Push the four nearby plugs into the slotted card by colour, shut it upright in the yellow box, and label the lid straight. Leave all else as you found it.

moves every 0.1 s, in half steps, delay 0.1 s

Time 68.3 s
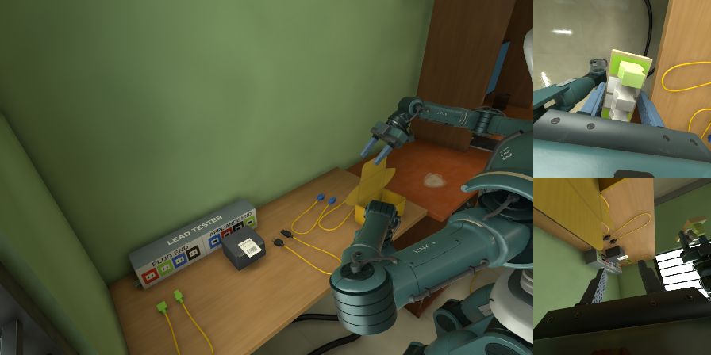C533 R577631469435570470541499409054e684617493 L558676386500600500458500591053e527601320

hold
hold
hold
hold
R500470500 L513500525500498500500
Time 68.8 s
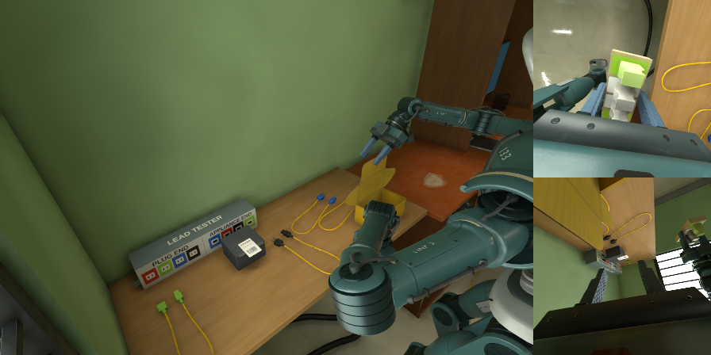C533 R576631470435570470541499409054e683617493 L557676386500600500458500591053e526601320

R500438500 L527498553500496500500
R499410502 L538498578500496500500
R499394502 L545498592500494500500
R499386502 L549498598500494500500
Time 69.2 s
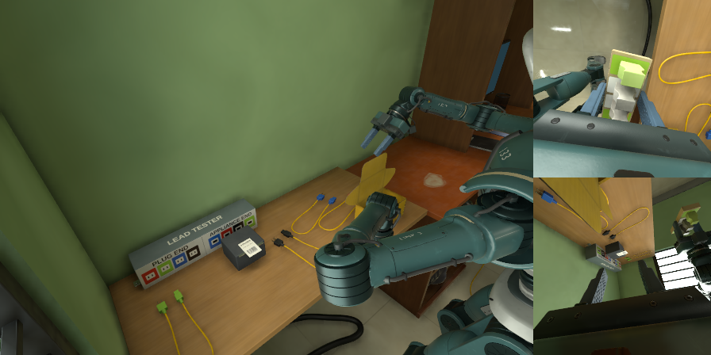C533 R576619469435570470541499409054e681611494 L562676396500600500456500590053e521602336

R499384502 L550498600500494500500e500504635
R499384502 L550498600503494499500e516502629
R498392499 L549496598503494499500e524502615
R498416499 L549498598503494499500e534508608
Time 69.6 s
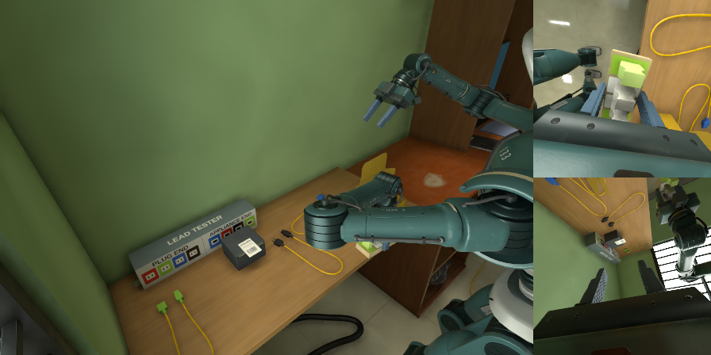C533 R577594470436571470541499409054e675597494 L573676418500600499452501588053e522603366

R500442500 L551500598500494500500e540508604
R500472500 L549500598500494500500e546504596
L548498599502494501500
L547498597502494501500
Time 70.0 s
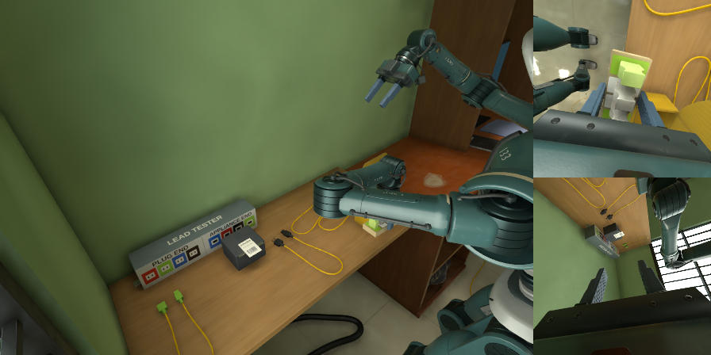C533 R577581469436571470541499409054e671589492 L584676439500600499448501585053e530604389

L547500597501494498500
L547502597501494498500
L546504594502496501500
L536504572502496501500
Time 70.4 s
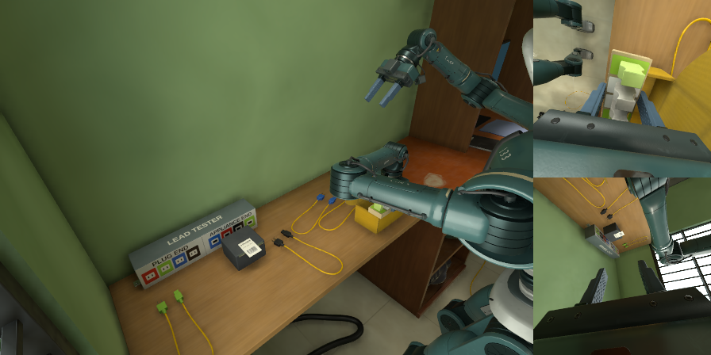C533 R576581469436571470541499409054e671589492 L594676460501600499444501583053e544606407

L522504549
R500500500 L509502526
hold
hold
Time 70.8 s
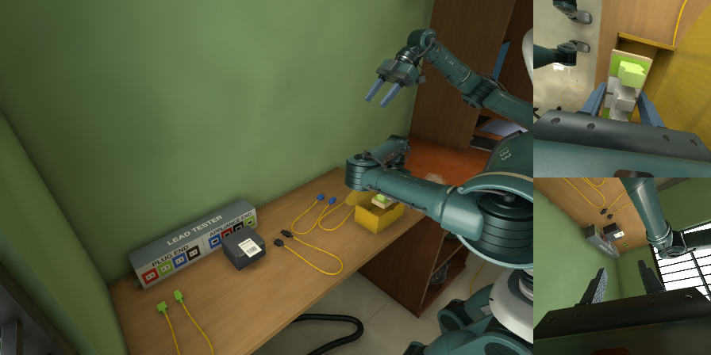C533 R576581469436571470541499409054e671589492 L600677472500600500442500581053e554608415

hold
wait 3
L498500499
hold
hold
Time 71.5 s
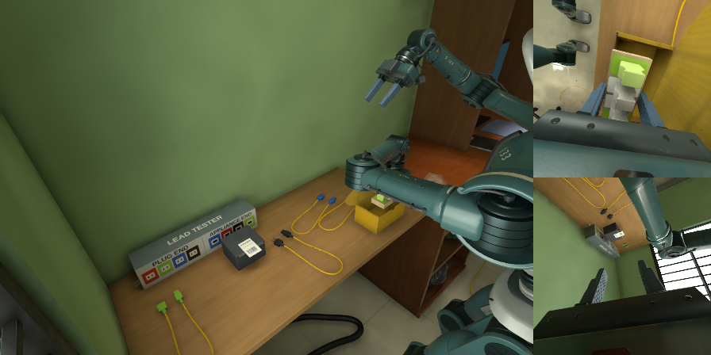C533 R577581470436571470541499409054e671589492 L600677472500600500442500582053e554608414

hold
L493510510
L488526519
L489548519500502500500
L492566514
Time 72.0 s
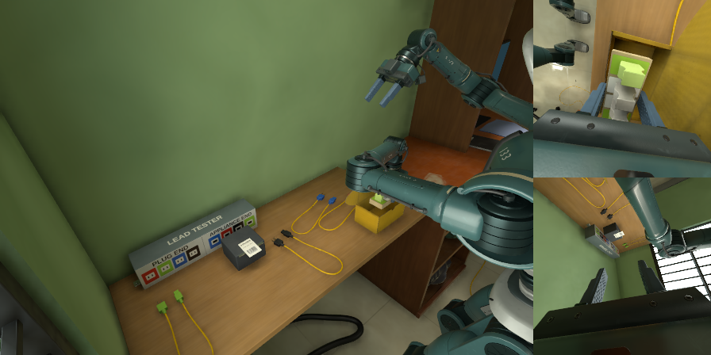C533 R577581469436571470541499409054e671589492 L598679474500600500442500581053e555609415

L495578507
L498582504
L499566502
L500542500
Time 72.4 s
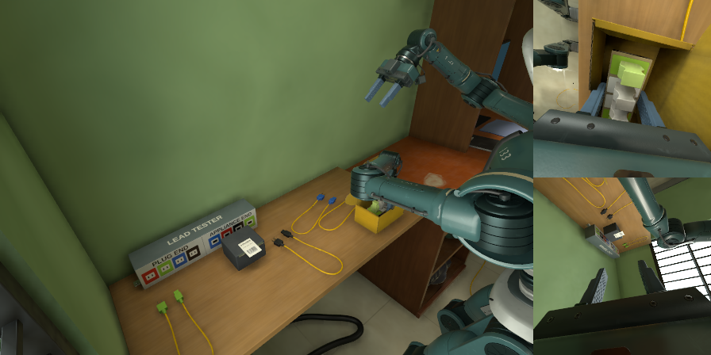C533 R577581469436571470541499409054e671589492 L597696476500600500443500582053e559618416

L500520500
L500506500
hold
hold
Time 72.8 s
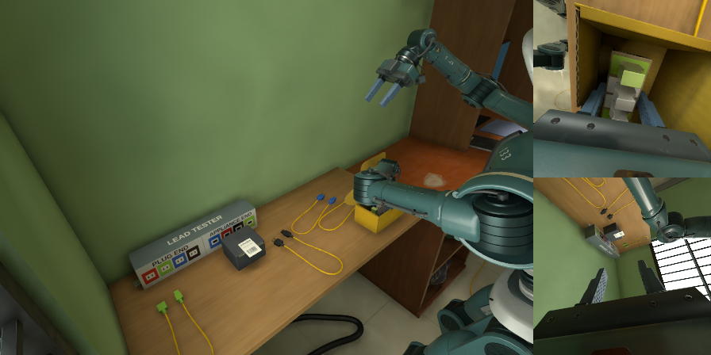C533 R577581469436571470541499409054e671589492 L597701476500600500443500582053e561621416

hold
L500500500
L500504500
L500508500
L501510498
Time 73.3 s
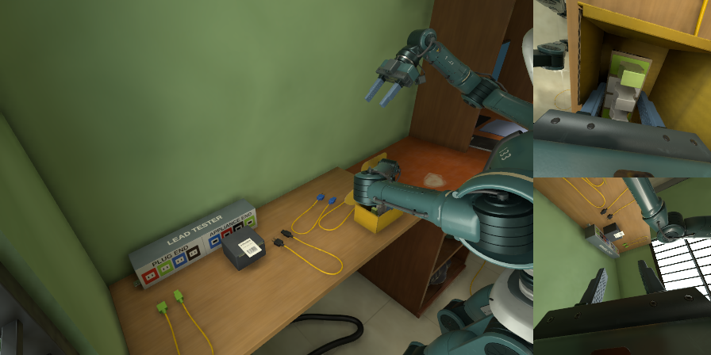C533 R577581469436571470541499409054e671589492 L597702476500600500443500582053e561621415

L501510498
L500510500
L502510501
L500500500
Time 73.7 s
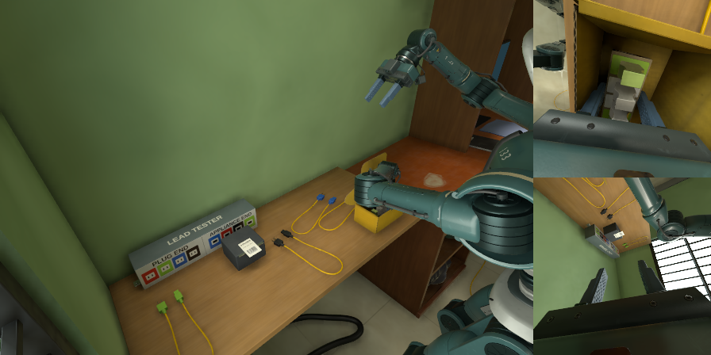C533 R577581469436571470541499409054e671589492 L597704476500600500443500582053e561623415

hold
hold
hold
hold
hold
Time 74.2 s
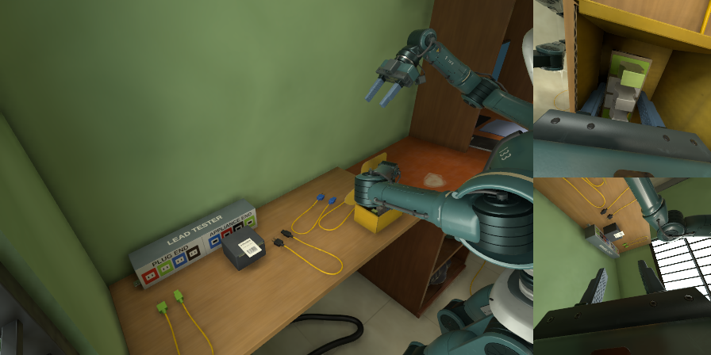C533 R577581469436571470541499409054e671589492 L597704476500600500443500582053e561623415

L500500500500500500510
L500500500500500500506
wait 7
L502500501
hold
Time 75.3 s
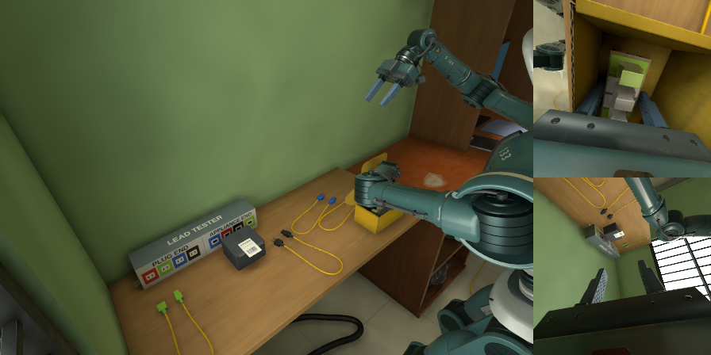C533 R577581469436571470541499409054e671589492 L597704476500600500443500582059e561622415

hold
hold
L500472500
L501442498
L502416496
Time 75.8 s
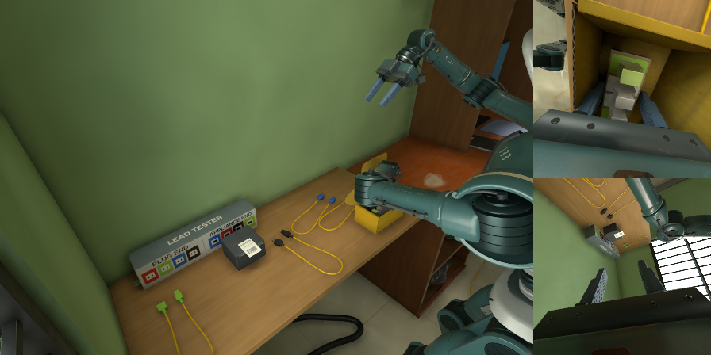C533 R577581469436571470541499409054e671589492 L598703476500600500443500582059e561621416

L506402492500500500473
L515402485501498494500
L526406481501498487500
L532416488502496475500
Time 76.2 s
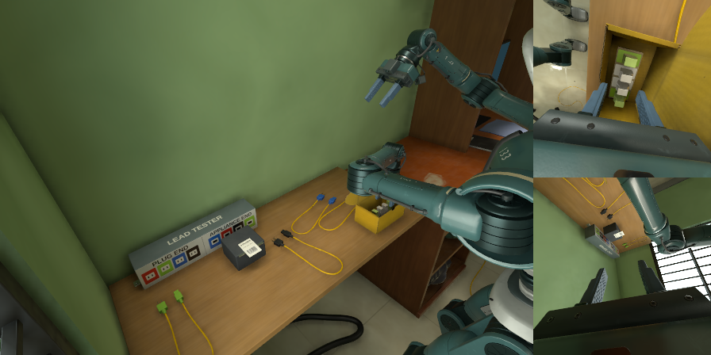C533 R577581469436571470541499409054e671589492 L599684475500600501443500582051e555611415

R501502498501502498460 L538426497503494462500
R509510495502512494460 L541432505506494455500
R517518490502524490460 L541436511508492451500
R529528484505536485460 L540440513508490451500
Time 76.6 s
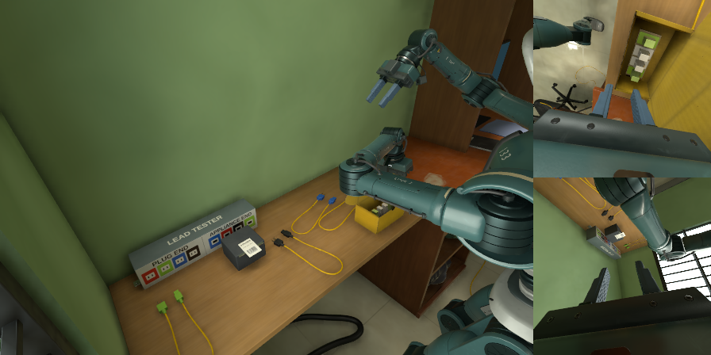C533 R577582469436571472540499408045e672588492 L606666473522597504441510580032e548609410

R535534480504546480500 L537444516507488449500
R537536479503548477500 L531452518507484449500
R537538479500550476500 L527456523508482447500
R537540479497550477500 L523460523510480448500
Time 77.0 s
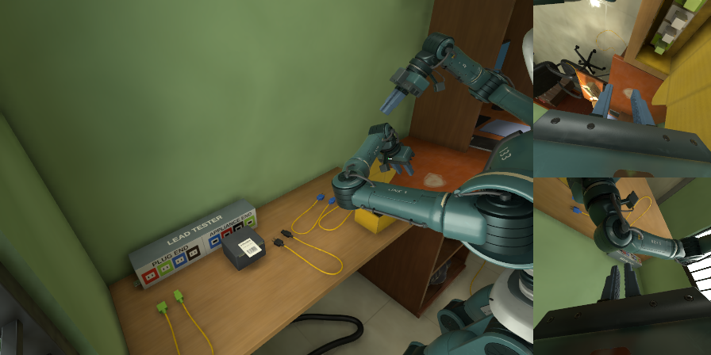C533 R583588466440580493511499401009e676584493 L615654476556582513441528576032e544615405

R539540480497550477500 L517460525510478448500
R539538480495550476500 L510462526509476449500
R537538479492550477500 L501464527507474449500
R537542481490550478500 L496464529505470448500
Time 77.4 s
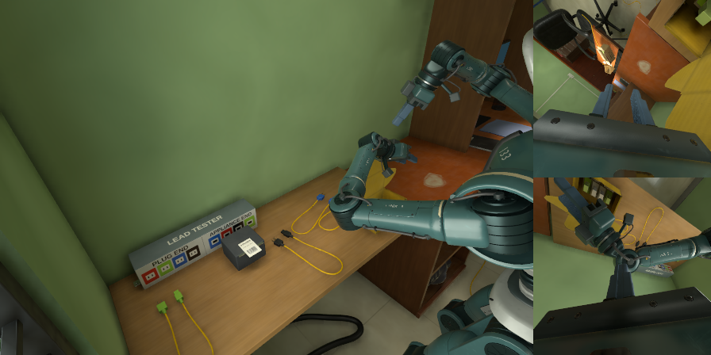C533 R593598461458590513469499405000e675578491 L619644482581550531445548568032e543627398

R537540481486548481500e493478491 L491462531505470452500
R536542483485550480500e501472492 L483458530503468453500
R535542485484550482500 L477456529500468454500
R533544484483552484500 L470454528499468456500
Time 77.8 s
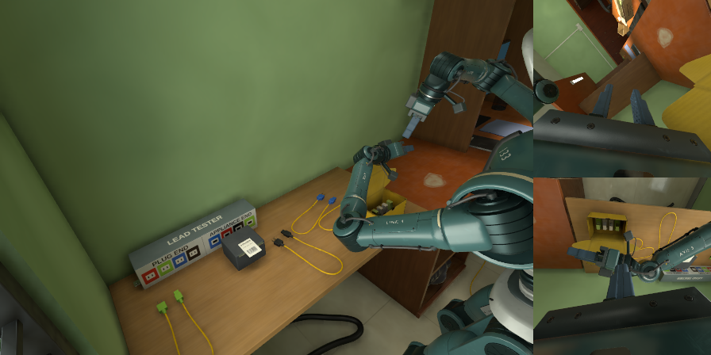C533 R601607457478596517436499423000e673574489 L617635489584517552451565558032e545639391

R530544487482550486500 L466454529497468457500
R529544489480550487500 L462454527494466458500
R527544492479550489500 L458460526493464460500
R525546493477550492500 L454466526491464461500
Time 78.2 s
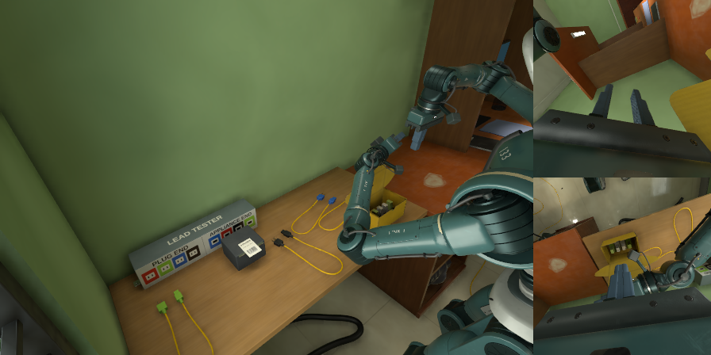C533 R607616454494599509412499453000e673577490 L609625495570493571462581545032e547645387

R522548494476550494500 L452470525488464462500
R518546499478550495500 L450474520486466461500
R517548501477550497500 L442480518484464462500
R516550503476550500500 L438490517479462463500
